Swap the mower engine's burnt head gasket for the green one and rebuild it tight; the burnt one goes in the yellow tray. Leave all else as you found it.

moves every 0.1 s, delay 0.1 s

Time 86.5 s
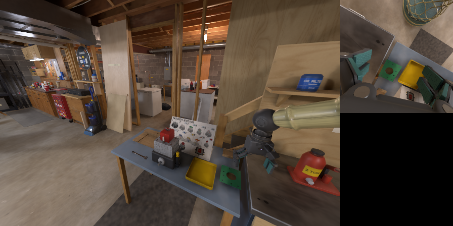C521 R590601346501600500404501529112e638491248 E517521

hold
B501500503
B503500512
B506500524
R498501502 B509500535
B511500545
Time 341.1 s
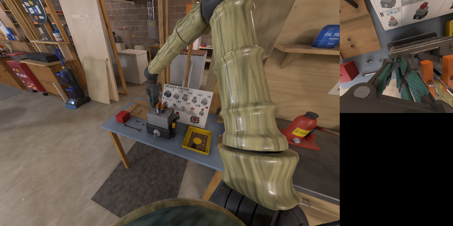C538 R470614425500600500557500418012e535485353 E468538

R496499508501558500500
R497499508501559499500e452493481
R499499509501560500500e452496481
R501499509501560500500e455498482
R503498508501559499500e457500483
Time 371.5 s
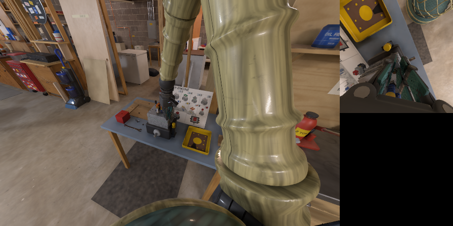C538 R495614390500600500406500466012e513463317 E468538

hold
hold
R503499502501475500510
R506499503501450500509
R507499505500441500500
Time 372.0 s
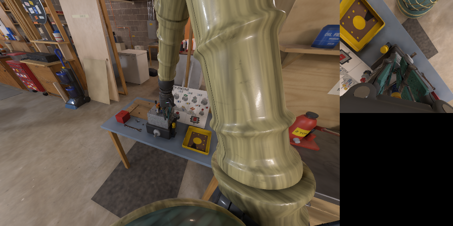C538 R495614390501600500404501472013e511463317 E468538

R506500505500440500500
R503500506500441500500
R502500507500442500500
R501500508500442500500
R500500507500443500500
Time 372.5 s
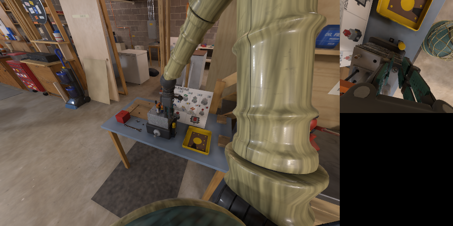C538 R497614393500600501473501404021e540464328 E468538

R498500506500450500500e537515519
R497500504500460500488e528513515
R498500502500478500500
R500500500500497500500
R501500497500524500500
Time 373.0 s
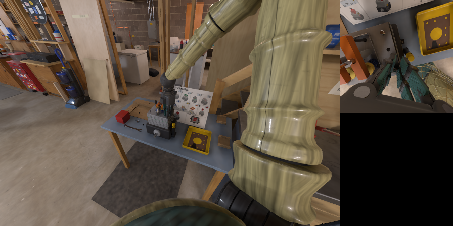C538 R496614397500600500561500421013e558471337 E468538

R501500494500548500500
R501499492501558500496
R499499492500559500500
R497499492500560499500
R496499493500559499500
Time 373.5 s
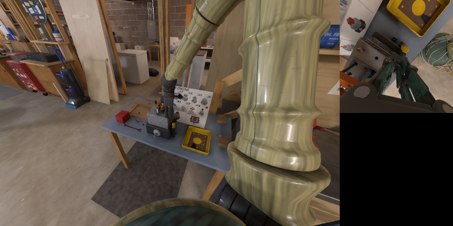C538 R497614394500600501485500401012e540465328 E468538

R494499494500559500500
R493499496500558500500
R493499497500551500500
R494499499500536500510
R499499501500498500509
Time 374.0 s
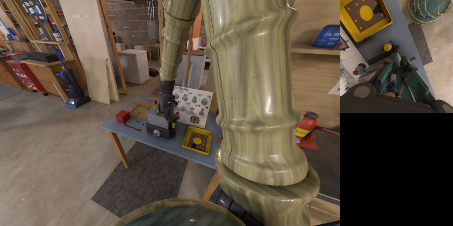C538 R495614390501600500406501466012e513463317 E468538

R505499502500461500500
R508500504500445501500
R507501505500441500500
R504500506500441500500e547506520
R502499507500442500500e547508521
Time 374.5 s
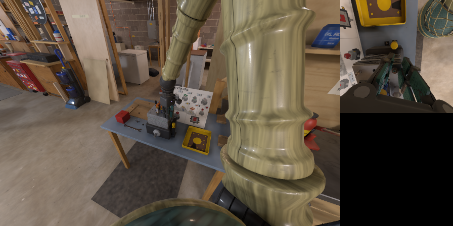C538 R496614392500600500443500418021e528463323 E468538

R501500507500442500500e548512522
R500501508500443500500e547515523
R498501507500450500500e541516520
R497499505501460500488e532514516
R498499501501478500500
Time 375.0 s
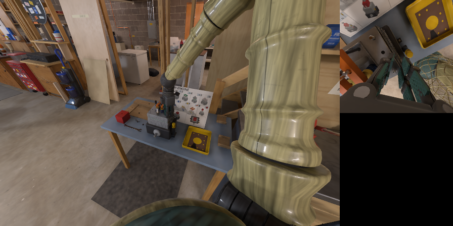C538 R497614396500600500544500410021e553469335 E468538

R500500499500498500500
R500500496500524500500
R501500493500546500500
R500499492500557500496
R499499492500559500500
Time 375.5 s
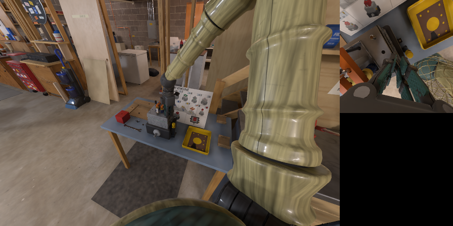C538 R497614395500600501530501404012e550468333 E468538

R497499492500559500500
R496499493499559500500
R494499494499559500500
R493498495500558500500
R492498497500551500500
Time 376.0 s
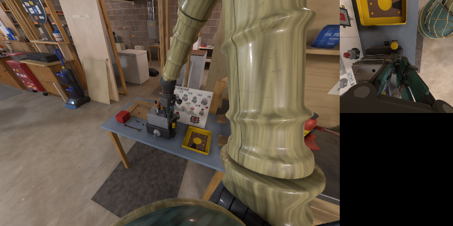C538 R496614391500600500427500432012e524462322 E468538

R494498499500537500510
R499498501501499500509
R504499502500461500500e531498511
R508501504500444500500
R507501506500441500500
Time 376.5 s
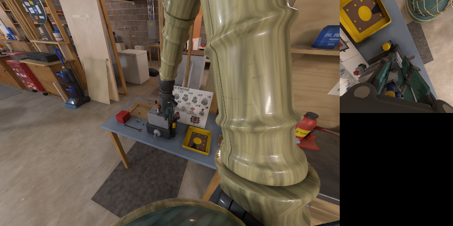C538 R495614391500600500413500451021e517462319 E468538

R504500506500441500500
R502500507500442500500
R501500508500442500500
R499500507500443500500
R498500506500450500500
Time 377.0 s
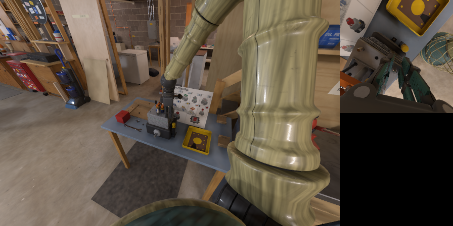C538 R497614395500600500506500400021e545466331 E468538

R498500504501460500488
R498500502501478500500
R499500500500494500500
hold
hold
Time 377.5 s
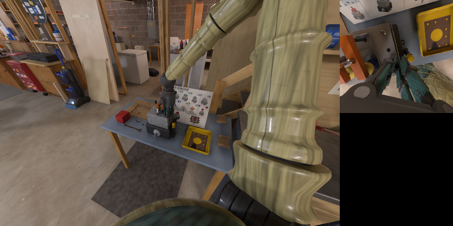C538 R496614397500600501561500421012e559472337 E468538

R501499496500525500496
R502499493500549500500
R500499492500558499500
R499499491500559499500
R497499492500559500500
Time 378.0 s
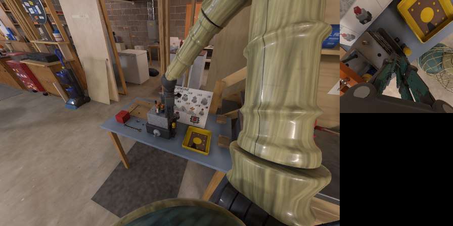C538 R497614395500600501507501400012e546466331 E468538

R496499493500559500500
R494499494500559500500
R493498495500557500500e446498478
R493498497500550500500e451501481
R494498499500536500510e466502487
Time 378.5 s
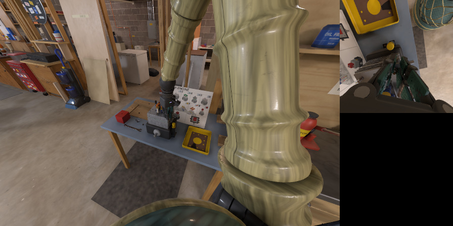C538 R495614390500600500414500450012e518462319 E468538

R499498501500499500509e501500500
R504499503500461500500e535498512
R508500504500444500500e550499519
R507501506500441500500e552502521
R504500506500441500500e551505522
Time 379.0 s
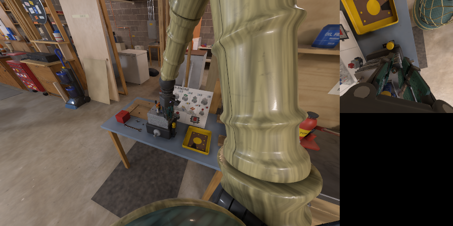C538 R495614391501600500418501442021e523462321 E468538

R502500506500441500500
R501500507500442500500
R500500508500443500500
R498500506500450500500
R497500504500460500488
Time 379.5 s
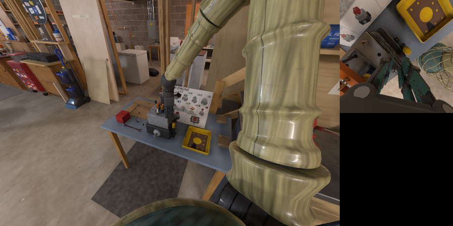C538 R497614395500600500528500404021e550468333 E468538

R498500502500478500500
R499500500500498500500
R501499496500524500500
R502499493500547500500
R501499492500557500496
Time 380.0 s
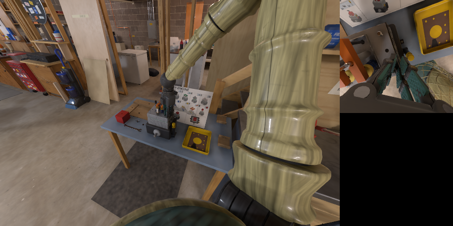C538 R496614396500600500548500412012e555470336 E468538

R499499491500559500500
R497499492500559499500
R496499493500559499500
R494499494500558500500
R493498495500557500500
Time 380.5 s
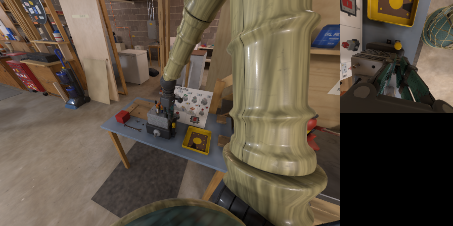C538 R497614392500600500453500412012e529463324 E468538

R493498497500550500500
R494498499500536500510
R499498501500498500509e498500499
R505499502500460500500
R508501504500444500500
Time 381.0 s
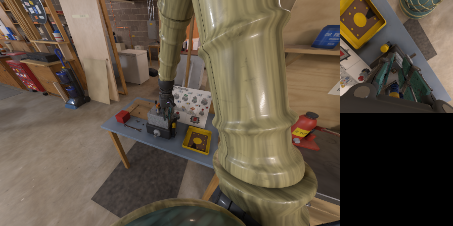C538 R494614390501600500405501470021e513463317 E468538

R507501505500442500500
R504500506500441500500
R502500507500441500500
R502500508500442500500
R500500508500443500500
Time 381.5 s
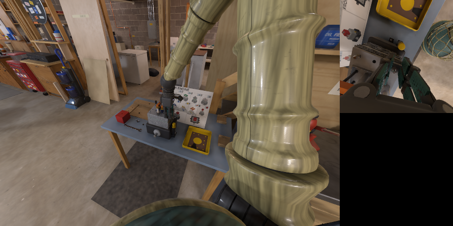C538 R497614393500600500484500401021e540465329 E468538

R498500506500450500500
R497500504501460500488
R497500502501478500500
R499500499500498500500
R500500496500524500500
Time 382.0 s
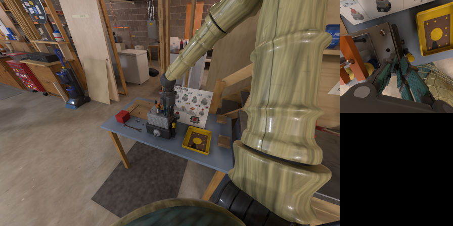C538 R496614397501600501561500421013e559472337 E468538

R502500493500547500500
R501499492500557500496
R499499491500559500500
R497499492500559500500
R496499493500559500500
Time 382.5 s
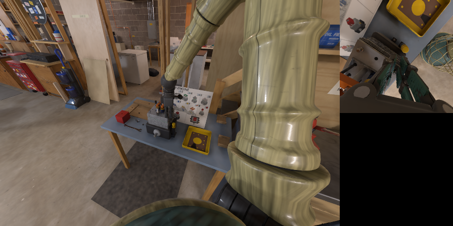C538 R497614393500600501485501401012e541465329 E468538

R494499494500559500500e445495477
R493499495500557500500e446498478
R493499497500550500500e453501482
R494499499500540500500
R496499500500523500500
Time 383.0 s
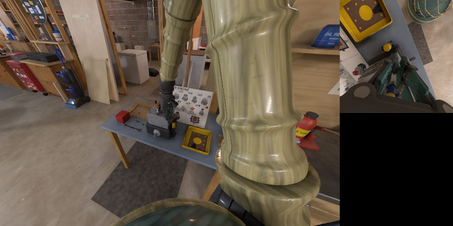C538 R495614390500600500409500458012e513463318 E468538

hold
hold
R503499502500475500510
R506499503500450500509
R507499505500440501500
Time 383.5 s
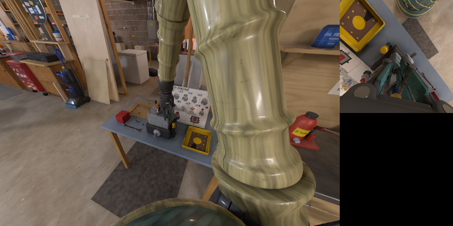C538 R495615390501600500404501473012e511463317 E468538

R506500506500440500500
R504500506501441500500
R502500506500441500500
R501501507500441500500
R500501508500443500500
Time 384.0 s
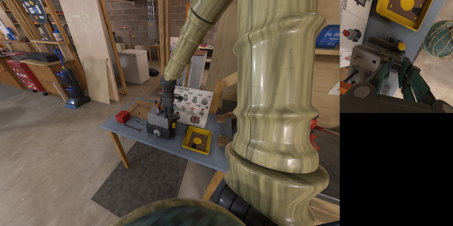C538 R497614393500600501473501404021e541465329 E468538

R498501506500450500500
R497500505500460500488
R498500503500478500500
R499500500500498500500
R500500496500524500500
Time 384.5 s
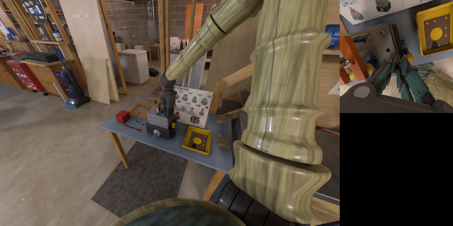C538 R496614397500600500561500421013e560472338 E468538

R501500493500547500500
R500500492500557500496
R499500491500559500500
R497500492500559499500e444487475
R496499493500560499500e442490476
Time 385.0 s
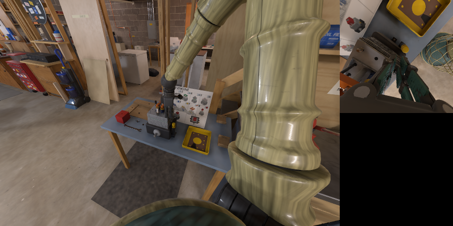C538 R497614394499600501485501401012e542465329 E468538

R494499494500559500500e444494478
R493499495500557500500e447498479
R493499497500551500500e454502481
R494499499500537500510e467503487
R499499501500498500509e501500500
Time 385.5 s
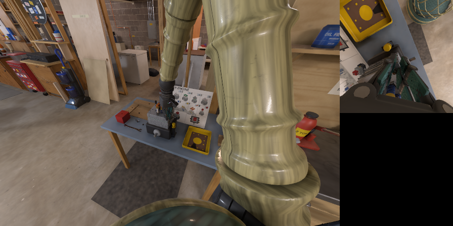C538 R495615390500600500409500458012e514463318 E468538

R505500502500460500500e534497513
R509501504500444500500
R507500506500441500500
R503500506500441500500
R501501507500442500500
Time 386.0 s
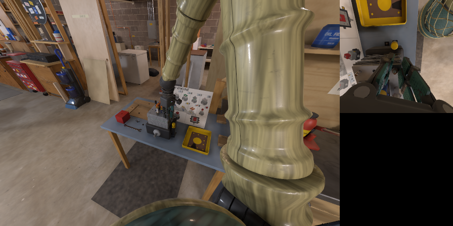C538 R496614391500600500434500425021e528463324 E468538

R501501508500442500500
R500501507500443500500
R499501506500450500500
R497501505500460500488
R497501502500478500500
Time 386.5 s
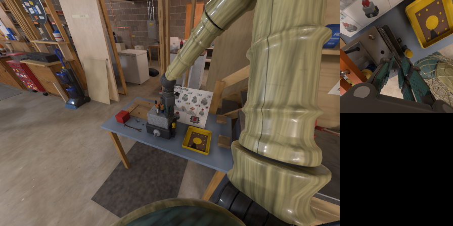C538 R497614395500600500537500407021e555470336 E468538

R499501499500498500500
R500500496500524500500
R502500493500546500500
R501500492500554500496
R500500493500550500500
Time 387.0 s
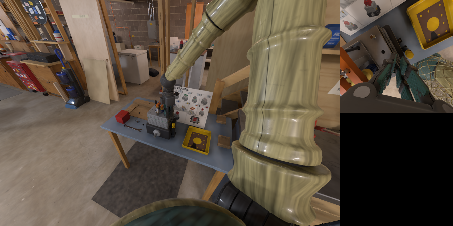C538 R497614396500600500540500408012e551469334 E468538

R499500496500530500500
R499500498500511500500
hold
hold
R499500499500506500490
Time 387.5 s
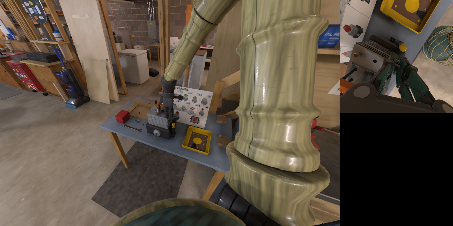C538 R497614393500600501483501402012e540465328 E468538

R498499498500511500500
R498499498500513500500
R498499498500514500500
R498499498500514500500
R498499498500514500500
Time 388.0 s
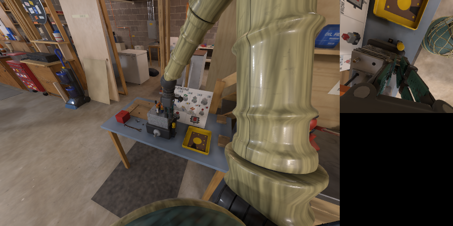C538 R497614393500600500464500407012e536464326 E468538

R498499498500514500500
R498499498500513500500
R500500500500496500500
hold
hold
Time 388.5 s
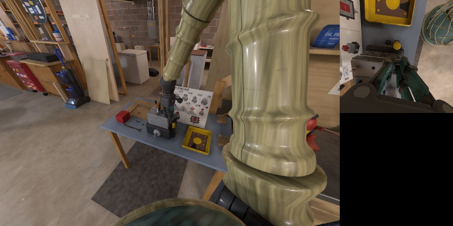C538 R497614392501600500450501413012e532463325 E468538

hold
hold
R499500500500499500510
R500500500500499500509
hold
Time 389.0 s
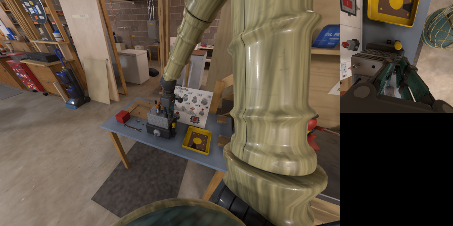C538 R497614392500600500453500412014e533463325 E468538

R500500499
R499493500500500500515
R499475500
R496457503
R490448508
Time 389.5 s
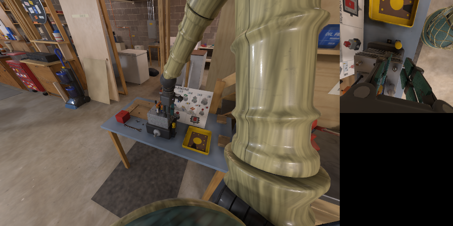C538 R497610392500600500454500411036e535461322 E468538

R481451518500499500500
R470466531499498500500
R463482539499498500500
R459496543500498500500
R458506542500498500500
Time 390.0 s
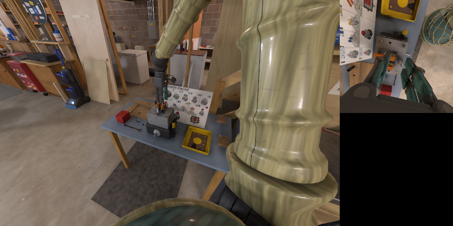C538 R486589403500600500455500411036e533460320 E468538

R460518540500498500500
R462530537501498500500
R467540534501498500500
R469544531
R471546529501499501500
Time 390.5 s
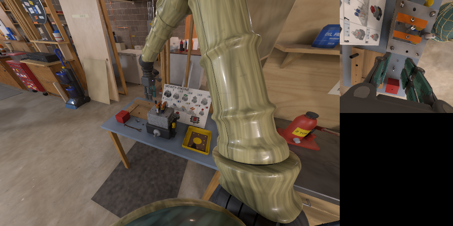C538 R463599426501600500459500409036e516476340 E468538

R471547529501498501500
R471547530
R471547530501499500500
R472547529501498500500
R471547529
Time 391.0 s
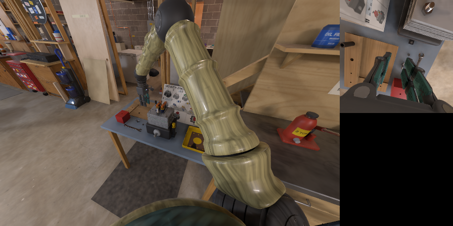C538 R447624442501600500461500408036e501500357 E468538

R471547529
R471547529501499501500
R472547529501498501500
R476540525
R487523513502499500500
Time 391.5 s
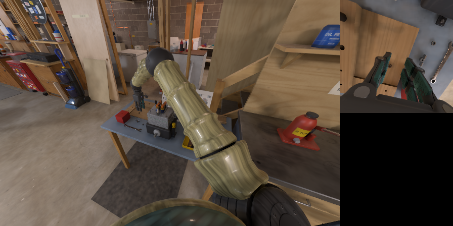C538 R431648458500600499464499407036e489532370 E468538

hold
hold
hold
hold
hold
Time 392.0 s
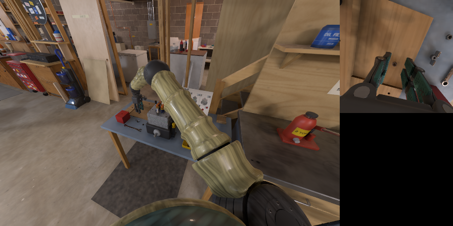C538 R428654461500600501464501407036e486540372 E468538

R500501500
R500501500
hold
hold
hold
